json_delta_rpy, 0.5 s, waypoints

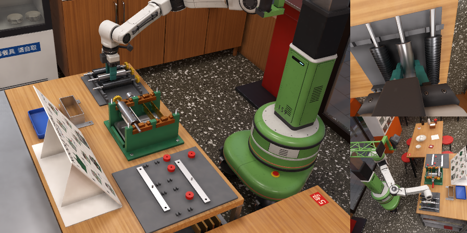R 873 -256 862, 0 0 -100, 3 -100 0, 34. Base. Camera 1450 1350 1953, -40 -68 -61, -89 46 6

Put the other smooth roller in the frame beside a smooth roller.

{"arm": {"position": {"x": 3.1, "y": 32.4, "z": 107.1}, "rotation": {"roll": -4.6, "pitch": -0.1, "yaw": 7.9}, "grip": 0.00}, "base": {"forward": -0.1, "left": -0.1, "turn_left": 0.0}}
